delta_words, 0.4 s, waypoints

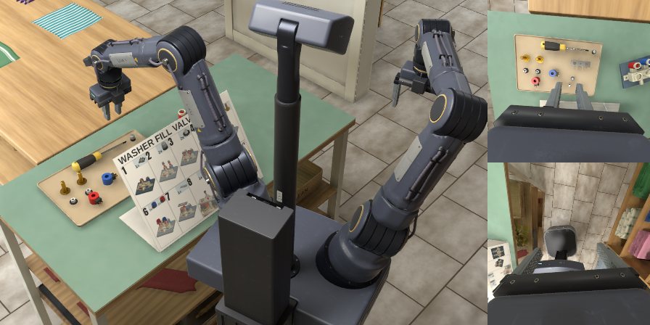R 428 1019 1288, 0 100 0, 86 0 -51, 110. L -412 1139 1446, -13 98 15, 73 -1 69, 28. Base. Camera 1383, -2 68 73, 100 2 0

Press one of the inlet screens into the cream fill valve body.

R away 1 L right 3 down 61 away 60 tipnear 2 ccw 14 tipright 5 B500500500
